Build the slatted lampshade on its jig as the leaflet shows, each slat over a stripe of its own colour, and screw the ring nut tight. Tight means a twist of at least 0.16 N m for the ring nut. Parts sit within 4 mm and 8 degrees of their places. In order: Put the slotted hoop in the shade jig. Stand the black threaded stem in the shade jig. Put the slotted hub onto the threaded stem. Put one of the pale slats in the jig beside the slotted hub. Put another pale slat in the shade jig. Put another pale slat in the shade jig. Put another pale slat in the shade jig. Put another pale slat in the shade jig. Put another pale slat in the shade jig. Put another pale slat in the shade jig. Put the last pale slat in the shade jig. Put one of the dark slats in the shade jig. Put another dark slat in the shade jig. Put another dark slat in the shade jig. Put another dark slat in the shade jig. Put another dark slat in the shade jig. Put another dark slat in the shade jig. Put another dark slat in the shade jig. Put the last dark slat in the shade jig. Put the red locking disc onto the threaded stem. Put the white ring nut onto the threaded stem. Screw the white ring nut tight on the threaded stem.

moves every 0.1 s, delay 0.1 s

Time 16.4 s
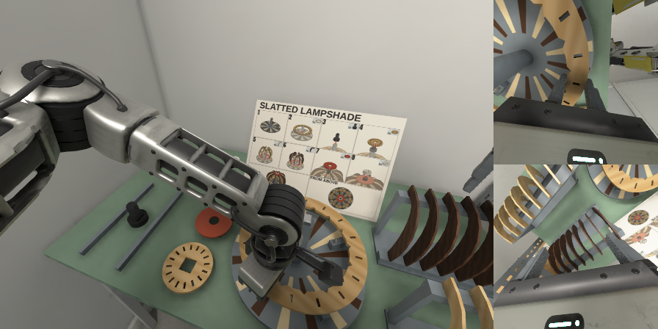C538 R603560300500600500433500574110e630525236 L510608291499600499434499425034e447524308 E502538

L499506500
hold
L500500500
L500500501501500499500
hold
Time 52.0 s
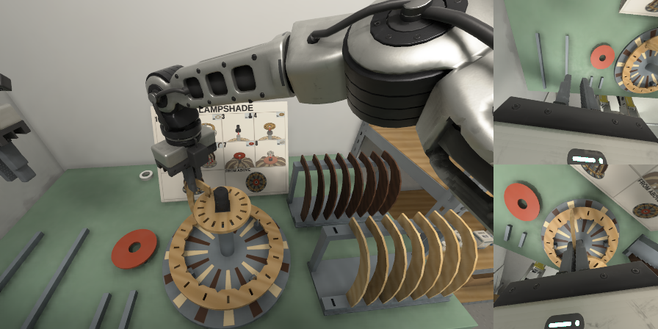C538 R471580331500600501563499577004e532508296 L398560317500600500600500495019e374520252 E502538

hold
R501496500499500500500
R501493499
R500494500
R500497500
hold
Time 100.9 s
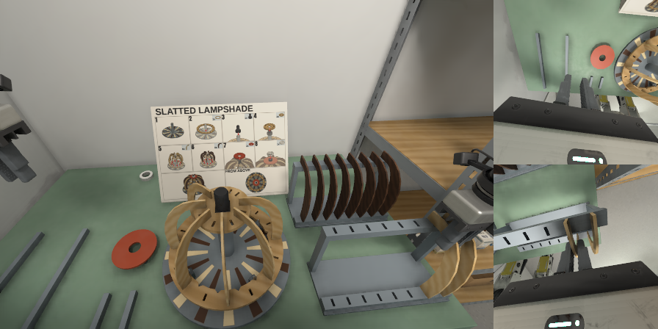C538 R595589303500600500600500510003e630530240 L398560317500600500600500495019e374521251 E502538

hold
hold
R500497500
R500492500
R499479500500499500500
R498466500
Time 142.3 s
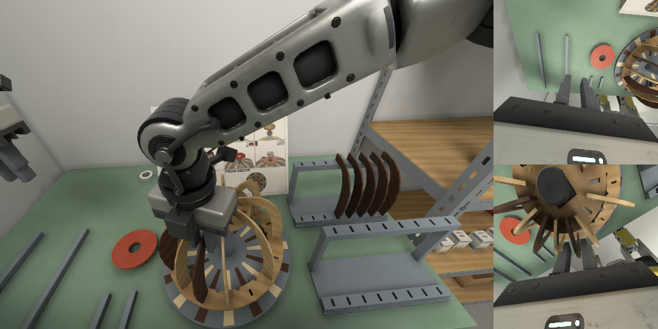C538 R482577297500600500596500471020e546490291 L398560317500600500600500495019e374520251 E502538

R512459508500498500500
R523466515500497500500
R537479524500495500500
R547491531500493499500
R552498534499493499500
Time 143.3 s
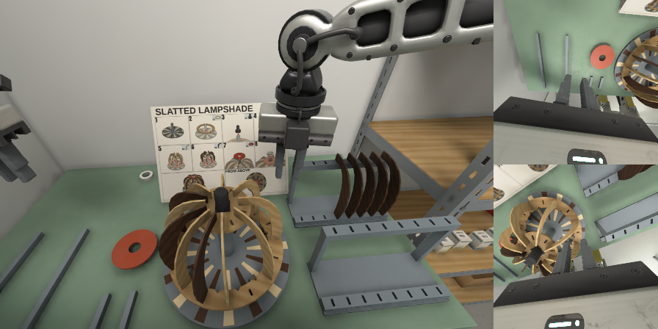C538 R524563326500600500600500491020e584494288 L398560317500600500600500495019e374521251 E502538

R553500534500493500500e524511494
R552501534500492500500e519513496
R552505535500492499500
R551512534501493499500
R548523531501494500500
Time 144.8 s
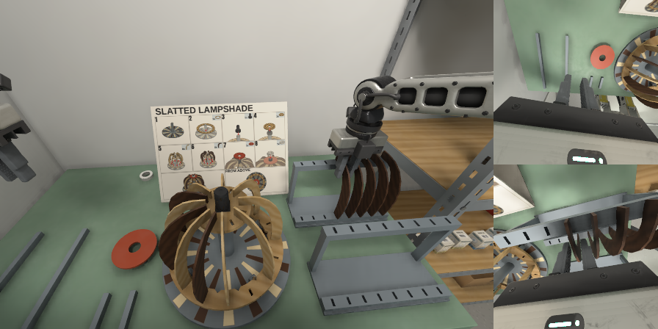C538 R564589352500600500599500510020e596515290 L398560317500600500600500495019e374520252 E502538

R500499500500500500480
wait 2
R500500500
R500499500
R500496500
R500489499e499491499
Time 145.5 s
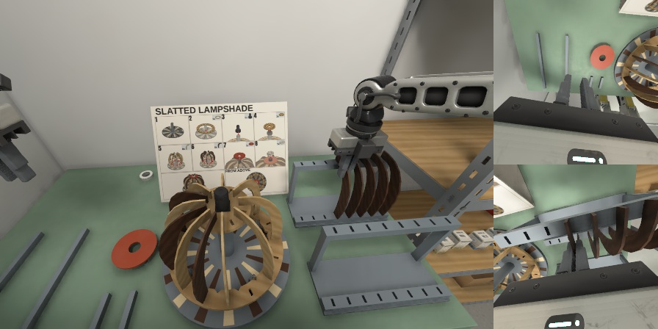C538 R564588352500600500599500510004e596515290 L398560317500600500600500495019e374520252 E502538

R499478499
R495467497
R487460491500499499500
R477456483500498499500
R467455473500496500500
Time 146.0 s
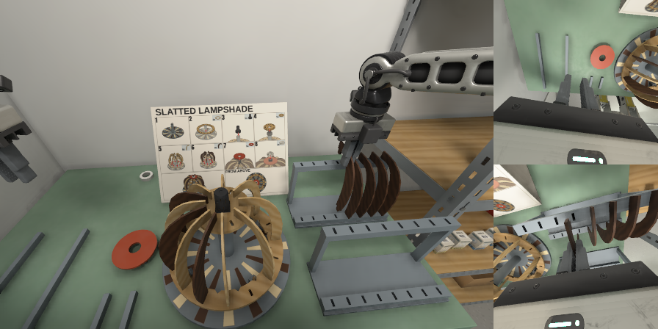C538 R560573350500600501599500511004e596506287 L398561317500600500600500495019e373521251 E502538

R462456466499495500500
R461457462499495500500
R462459460499494500500e493474487
R463465458499494500500e492475488
R464475457499494500500e492480490
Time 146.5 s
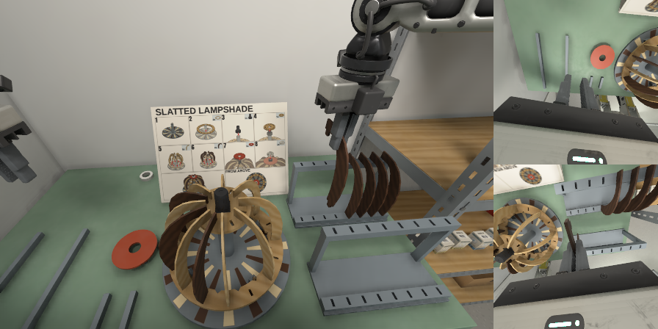C538 R541550331501600501598499521004e593492281 L398560317500600500600500495019e374520252 E502538

R464487457500493501500e492485494
R463498458499492501500e490489497
R462508459499492500500
R461517461499492500500
R457526465500491500500
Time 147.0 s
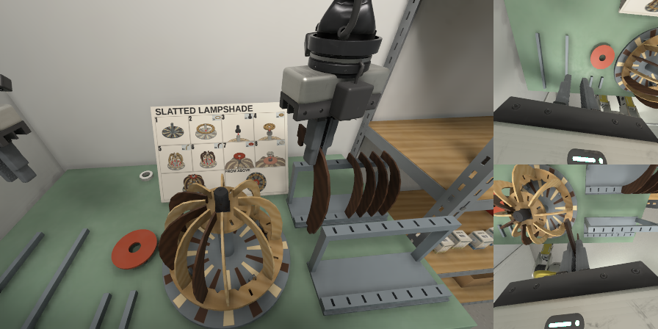C538 R521548308501600500594499534004e586486280 L398560317500600500600500495019e374520252 E502538

R455535474500491501500
R455540486500492501500
R461542495499494501500
R474541501500496501500e469513517
R487537503500498501500
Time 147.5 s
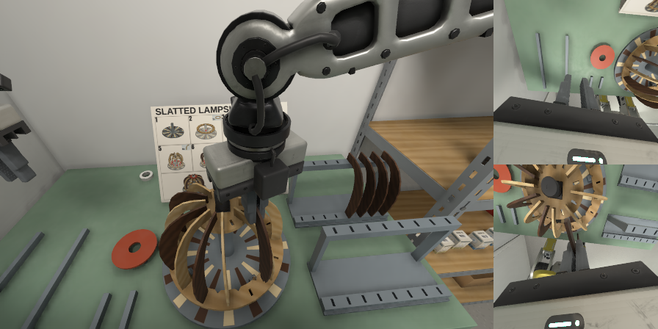C538 R500567298501600500589499546004e566490290 L398560317500600500600500495019e374520251 E502538

R496528503
R499519502
R500511501
R500506500
hold
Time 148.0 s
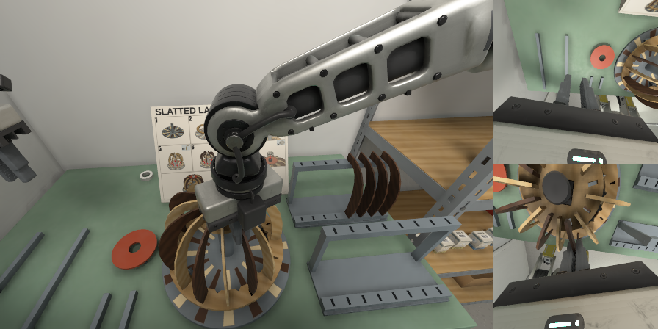C538 R498578299500600500588500547004e563494293 L398560317500600500600500495019e374521251 E502538

hold
hold
R500501500
R500503500
R500505500501500499500
R500505500
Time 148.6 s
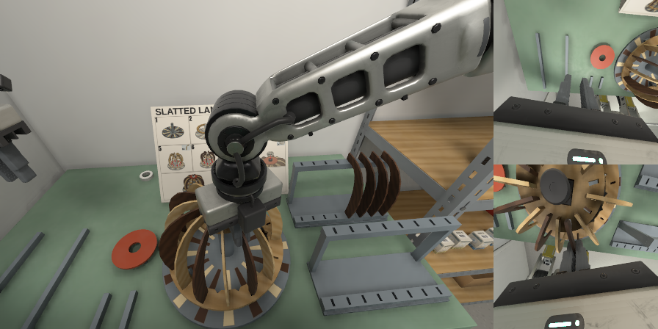C538 R498580299501600501588499547004e562494294 L398560317500600500600500495019e374521251 E502538

R500505499
R501506500
R501506500
R500505500
R500505500
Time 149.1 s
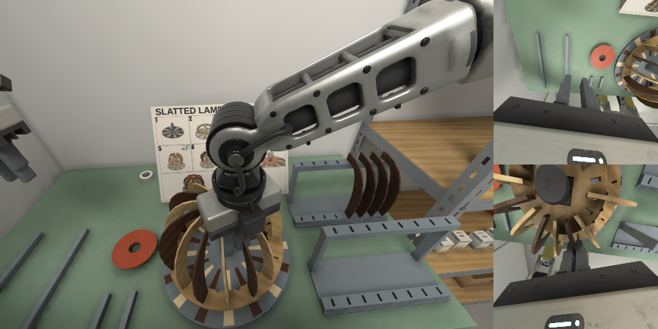C538 R498583299501600501588499547004e562495294 L398560317500600500600500495019e374521251 E502538

R500504500
hold
hold
R500500500
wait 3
R500500500500500500516
hold
hold
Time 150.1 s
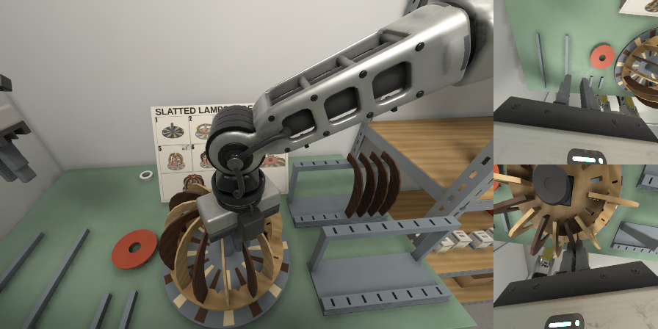C538 R498583299501600501588499547019e561496295 L398560317500600500600500495019e374521251 E502538

hold
hold
R500496500
R500490500
R501475500
R503462502
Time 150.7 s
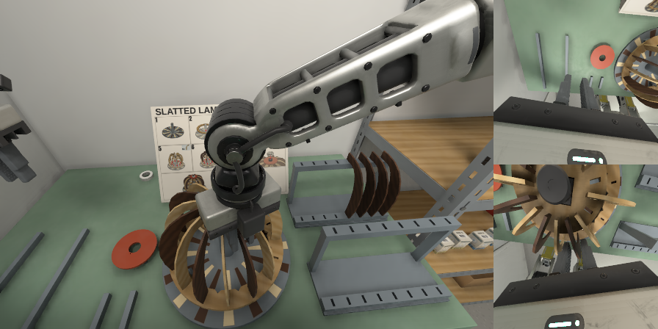C538 R498578299501600501588499547020e563494293 L398561317500600500600500495019e374521251 E502538

R511459507500501500500
R521464515500503500500
R535477525499505500500
R546490533499507500500
R552498537500508500500
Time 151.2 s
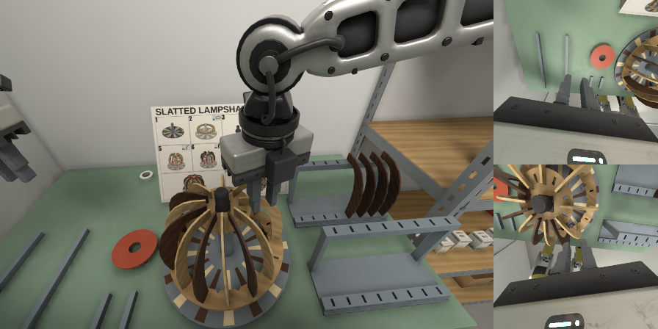C538 R512563309500600500591500541020e579491288 L398560317500600500600500495019e374521252 E502538

R553500538500508500500e534509490
R553500539500508500500
R552500539500508500500
R552500539500508499500
R552500538500508499500
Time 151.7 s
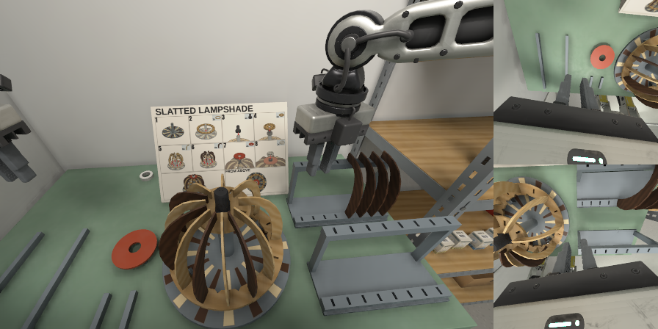C538 R540563330500600500596500527020e594497284 L398560317500600500600500495019e373521251 E502538

R552503538501508500500
R552507538501508500500
R552518536500508499500e504515505
R547529533500507499500
R534538524501505500500
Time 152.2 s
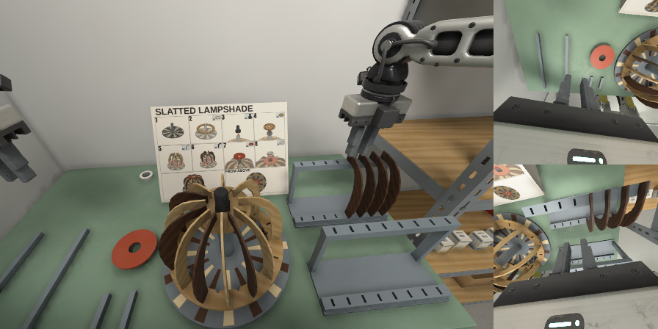C538 R567570349500600499599500513020e598506285 L398560317500600500600500495019e374521251 E502538

R520543515501503500500
R508540507
R501532502
R499520500
R500510500
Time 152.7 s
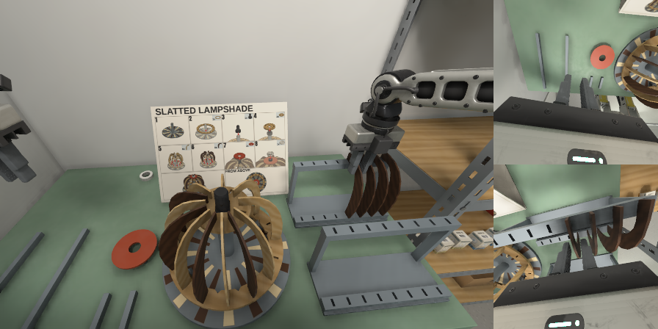C538 R572588353500600500599500510020e599515288 L398560317500600500600500495019e374521251 E502538

R500504500
hold
R499500500
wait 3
R500500500500500500480
hold
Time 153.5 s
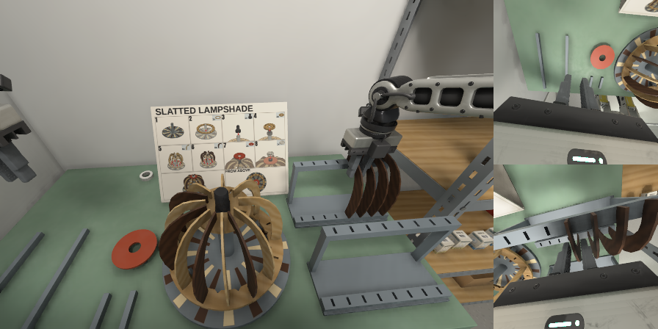C538 R572589353500600500599500510020e599515289 L398560317500600500600500495019e374520252 E502538

hold
hold
R500497500
R500493500
R500483500
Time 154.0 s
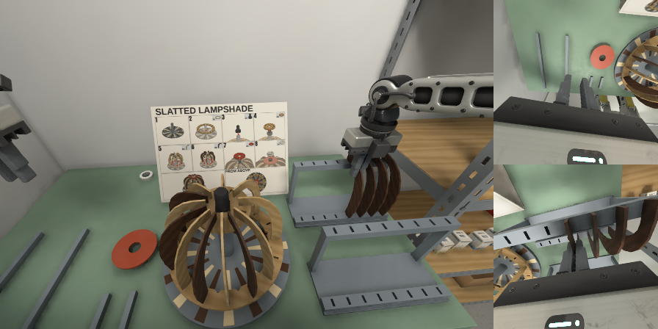C538 R572588353500600500599500510004e599515288 L398560317500600500600500495019e374520251 E502538

R499471499
R493464496500497500500
R483466490500491500500e497480495
R470476483500484500500
R458488476499479500500
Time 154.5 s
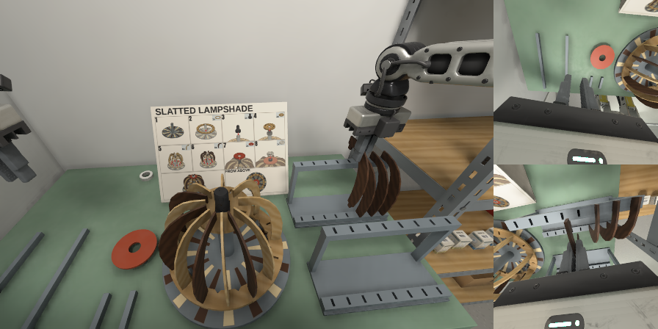C538 R565572349500600501597500523004e598506285 L398560317500600500600500495019e374520252 E502538

R451496472499475500500
R449499470500474500500
R449500469500474500500
R449500469500474500500
R449500469500473500500e480492509
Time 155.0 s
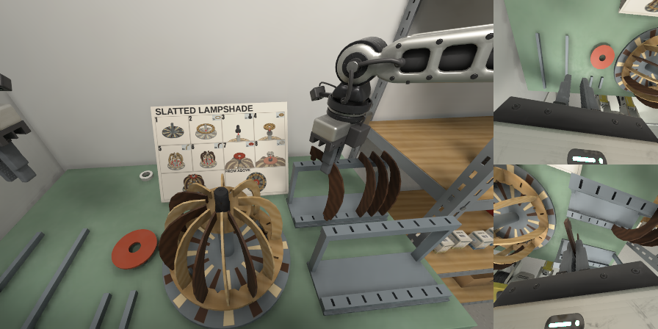C538 R539571333501600501576499565004e593503288 L398560317500600500600500495019e374520252 E502538

R450500468499474500500e477491509
R451500467499474500500
R452501467500474501500
R458504470500478501500
R468509476499483500500
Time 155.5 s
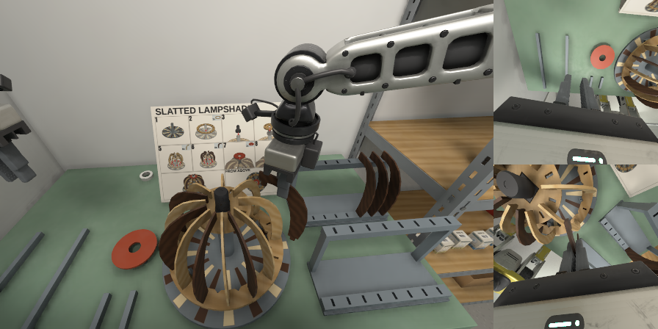C538 R514572316500600501539499592004e580500293 L398560317500600500600500495019e374520252 E502538

R479513484499489500500
R490515493500495501500
R498513498
R501509500500500500500
R500505501
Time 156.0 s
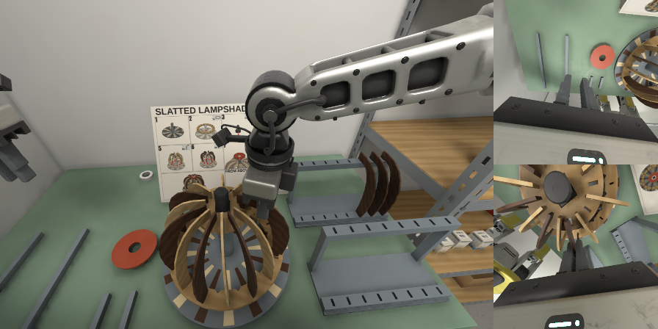C538 R508578312500600500529500596004e575503295 L398560317500600500600500495019e373520252 E502538

hold
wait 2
R501501500
R501503500
R500505500
R500506500
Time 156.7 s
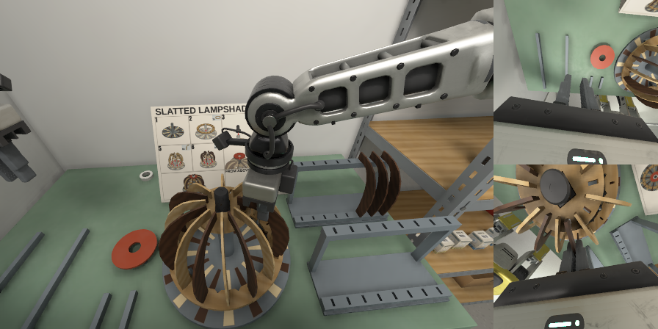C538 R508580312500600500529500596004e575503296 L398560317500600500600500495019e374520252 E502538

R500506500
R500505500
R500505500
R500506500
R500506500
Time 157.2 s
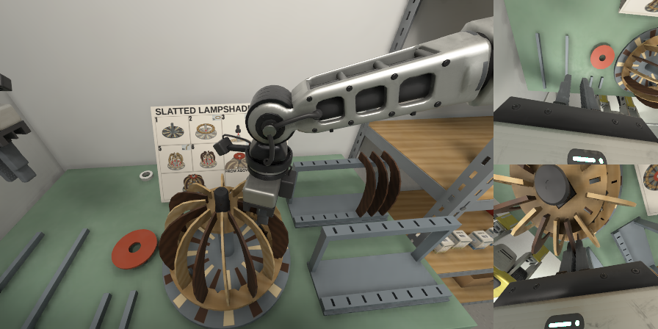C538 R508582312500600500529500596004e575505297 L398560317500600500600500495019e374520252 E502538

hold
hold
R500501500500500500516
hold
hold
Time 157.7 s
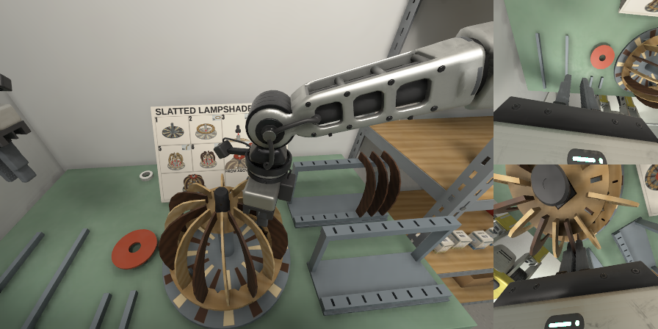C538 R508584312500600500529500596020e575505297 L398560317500600500600500495019e374521252 E502538

hold
hold
R500496500
R500489500
R501475500e503486493
R502463501e505481490
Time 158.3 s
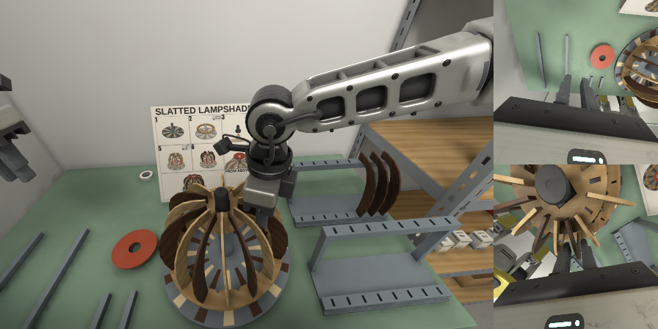C538 R508579312500600500529500596020e575502295 L398560317500600500600500495019e374520251 E502538

R512461504500504500500
R524467508500510500500
R539480515500516500500
R550491521500521500500
R555498526499524500500
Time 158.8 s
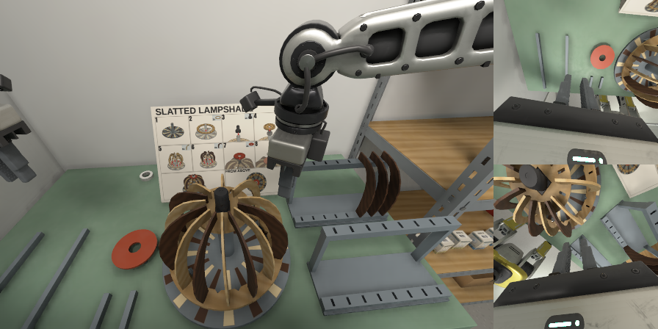C538 R524565318500600501549499587020e588498288 L398561317500600500600500495019e374521252 E502538

R554500529499525500500e528505485
R553501531500525500500
R552500532500525499500
R552500534500525499500
R551501535500525499500
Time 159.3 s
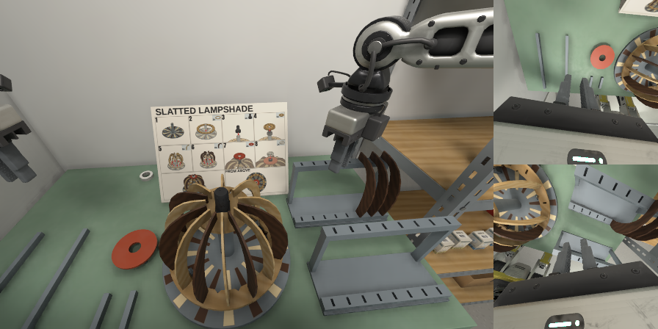C538 R552564335500600500583500556020e600502282 L398561317500600500600500495019e374521251 E502538

R551503535500525500500
R550506534501524500500
R547515531501523499500e499510506
R541526526500520499500e497514509
R527537518500513500500e498518509
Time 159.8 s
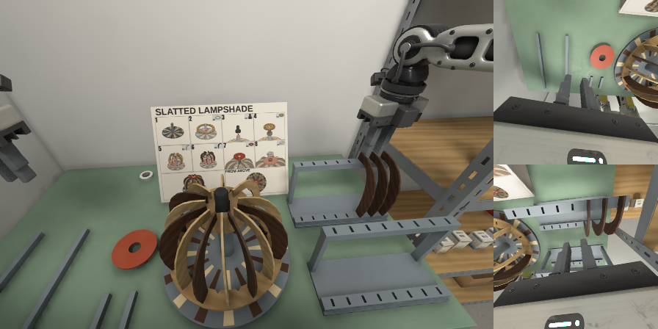C538 R577571352500600500599500516020e601508284 L398561318500600500600500495019e374521252 E502538

R513542509501506500500
R504538503501502499500
R500530501
R499519500
R499510500
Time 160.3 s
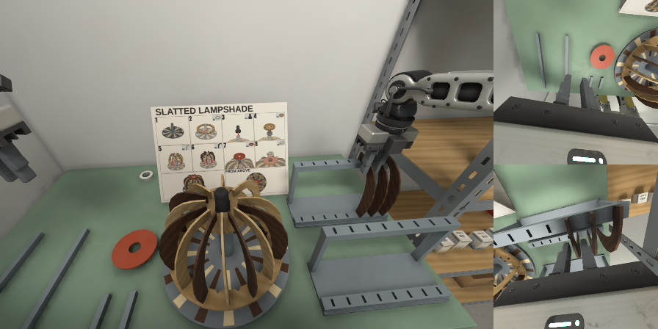C538 R581588354500600500600500510020e601516287 L398561317500600500600500495019e374521251 E502538

hold
hold
hold
R500500500500500500480
hold
hold
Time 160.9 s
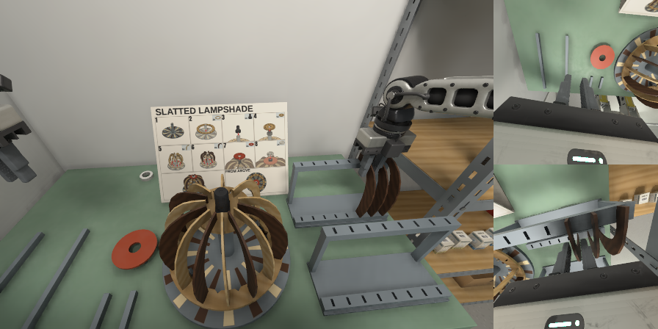C538 R581589354500600500599500510004e601516287 L398561317500600500600500495019e374521251 E502538

hold
R500497500
R500493500
R500484500
R499474500
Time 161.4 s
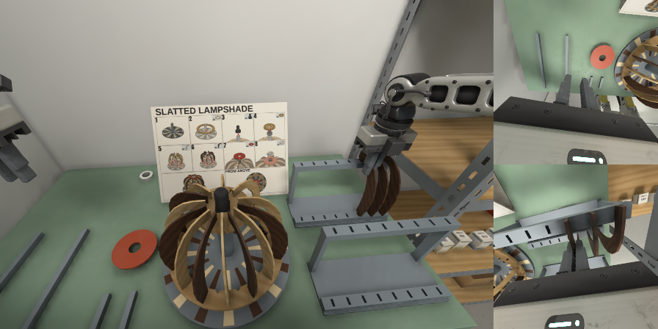C538 R581586354500600500599500510004e601515286 L398561317500600500600500495019e374521251 E502538

R493472498500495500500
R484481494500487500500
R472491490499478500500
R460497487499470500500
R452500484500465500500e491493504
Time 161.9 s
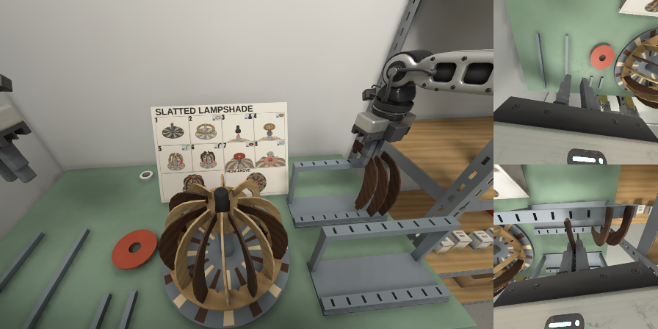C538 R569577350500600500592500539004e600511286 L398561317500600500600500495019e373521251 E502538

R450500483500463500500
R451499483500463500500
R451500483500463501500
R451501483500463501500
R450501483500463500500
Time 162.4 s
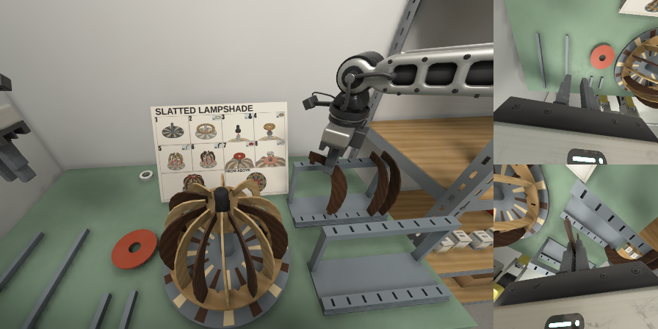C538 R543577341500600501546499589004e593509290 L398560317500600500600500495019e374520252 E502538

R450500483500463500500
R450500483500462500500e474497512
R451500483500463500500
R451499483500463500500
R457500485499467500500
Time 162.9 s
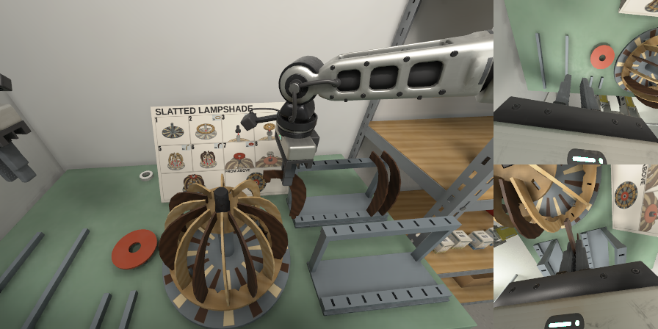C538 R517577331500600501478499598004e578508297 L398560317500600500600500495019e374520252 E502538

R466501489500474500500
R478502493500484501500
R490503496500492501500
R497503499
R500503500
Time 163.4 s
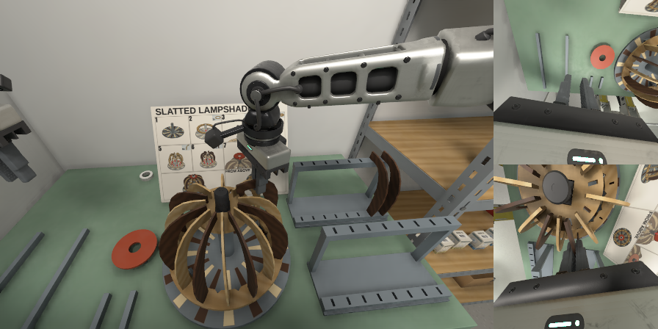C538 R506578328500600501452499588004e571510299 L398560317500600500600500495019e374520252 E502538

hold
R501501500
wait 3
R500501500
R500503500
R500505500
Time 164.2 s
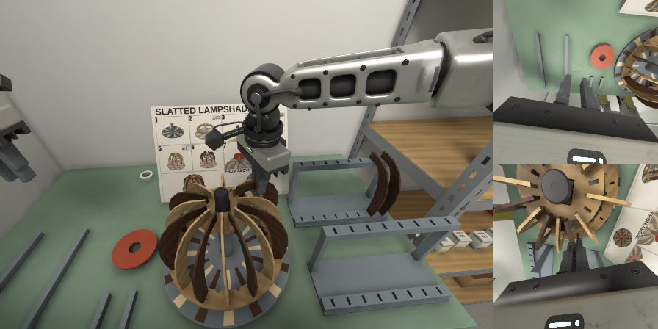C538 R506579328500600501453499588004e572510299 L398560317500600500600500495019e374521252 E502538

R500506500
R500506500
R500506500
R500505500
R500505500
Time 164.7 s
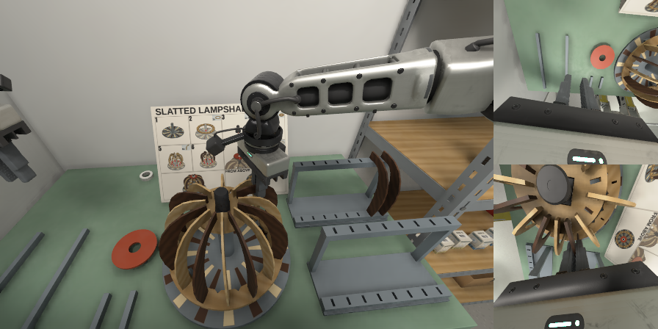C538 R506582328500600500452499588004e571512300 L398560317500600500600500495019e374521251 E502538

R500505500
R500504500
hold
hold
R501501500500500500516
hold
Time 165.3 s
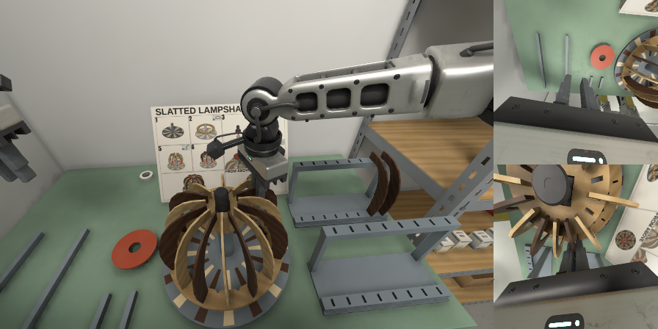C538 R506583328500600501452499588004e571512300 L398560318500600500600500495019e374521252 E502538

hold
hold
R500499500
R500495500
R500488500
R500474500500501500500
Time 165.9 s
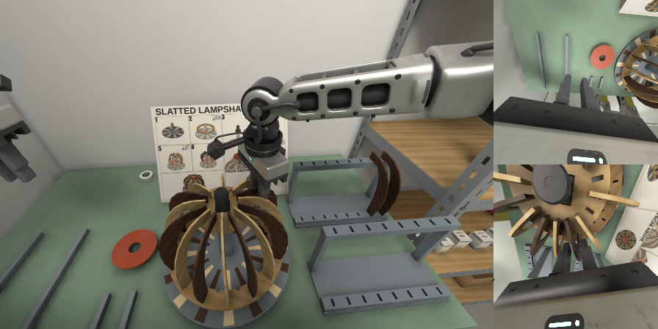C538 R507582328500600501452499588020e572512300 L398560317500600500600500495019e374521251 E502538

R502463501500502500500e501480493
R511462504500507500500
R523469507500515500500
R537482511499524500500
R547493515499531500500
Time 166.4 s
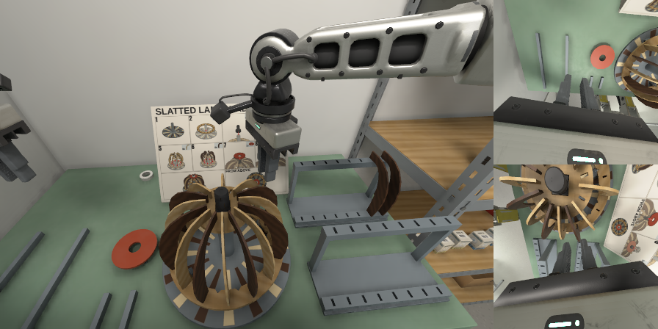C538 R513565330499600501467499594020e578503295 L398560317500600500600500495019e374520252 E502538

R552499517500534500500
R553500517500535499500
R553500516500536499500e525498486
R552500517500536500500e522499487
R552500517500536500500e520501488
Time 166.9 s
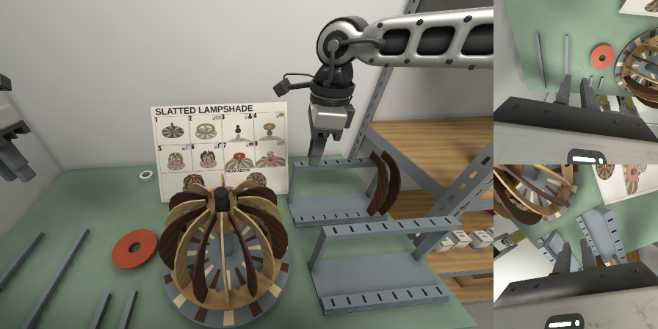C538 R541565339500600500531500595020e593504288 L398560318500600500600500495019e374520251 E502538

R552501517500536500500
R552500517500536500500
R552500517500536500500
R552502517500535499500
R551507516500535499500
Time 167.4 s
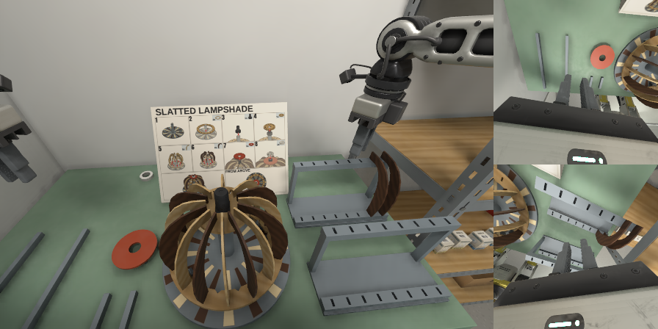C538 R569565348499600500583501555020e601507284 L398561317500600500600500495019e374521251 E502538

R547516515500532500500
R540526513500527500500
R526536508500517499500
R513541504501509499500e501513504
R504537502e501512502
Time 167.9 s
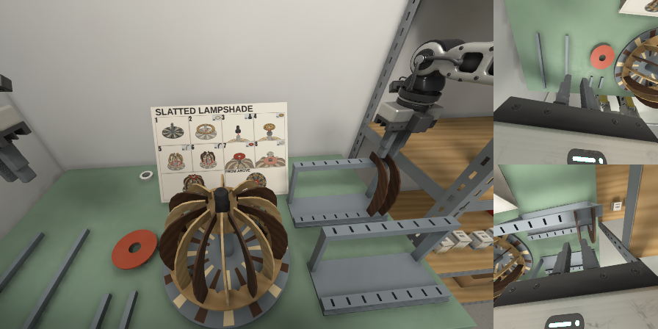C538 R589578355500600499599500512020e603514285 L398561317500600500600500495019e373521251 E502538

R500528500e500510504
R500517500e500507503
R500509500
hold
hold
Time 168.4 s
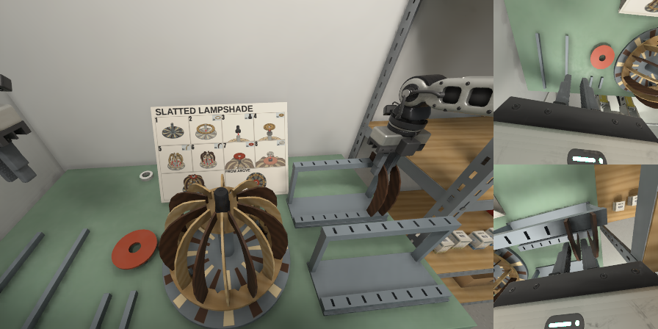C538 R589589355500600500599500510020e603517286 L398561317500600500600500495019e374521251 E502538

R500500500500500500480
hold
hold
hold
hold
R500497500
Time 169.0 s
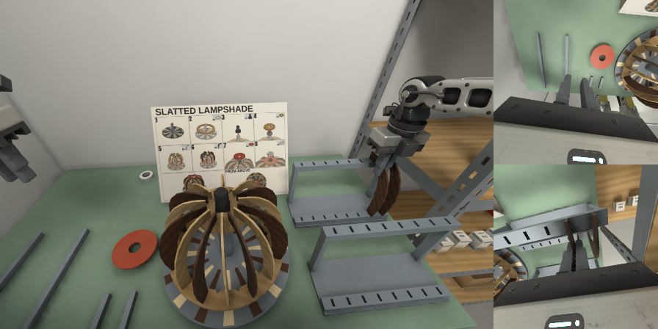C538 R589589355500600500599500510004e603517286 L398561317500600500600500495019e374521252 E502538

R500492500
R499480500
R498465500500499500500
R490454498500492500500
R477450496500483500500
